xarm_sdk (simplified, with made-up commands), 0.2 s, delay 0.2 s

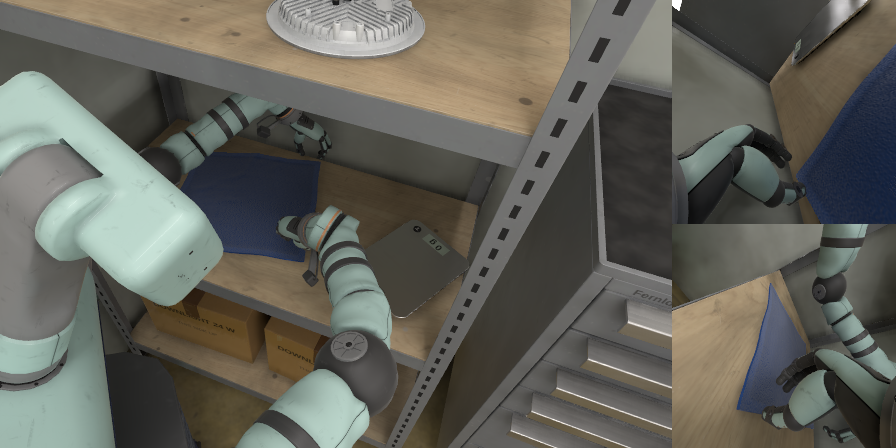R 536 283 47, 27 29 -92, -53 84 11, 30, tips 13 18 105, 18 60 105, 3 61 106. L 669 529 50, 8 15 -98, -87 50 1, 30, tips 13 -18 105, 18 -61 105, 4 -61 105. Camera 325 -264 752, 32 59 -74, 91 -42 6
right.set_servo_cartesian([535.8, 282.6, 46.8, 173.2, 22.4, -150.3])
right.set_gripper_position(314)
right.move_thumb(12.7, 18.1, 104.6)
right.move_index(17.7, 60.4, 105.2)
right.move_middle(3.5, 60.5, 105.6)
left.set_servo_cartesian([668.9, 528.8, 50.3, 179.7, 9.9, -119.9])
left.set_gripper_position(316)
left.move_thumb(12.9, -18.0, 104.6)
left.move_index(17.7, -60.5, 105.2)
left.move_middle(3.5, -60.6, 105.1)

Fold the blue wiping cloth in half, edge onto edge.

right.set_servo_cartesian([535.6, 282.2, 33.9, 172.9, 22.8, -149.4])
right.move_thumb(12.3, 18.5, 105.1)
right.move_index(17.7, 60.9, 105.4)
left.set_servo_cartesian([670.6, 528.6, 36.0, 179.6, 9.9, -119.5])
left.move_thumb(13.1, -17.8, 104.6)
left.move_index(17.7, -61.1, 105.4)
left.move_middle(3.5, -60.2, 105.5)
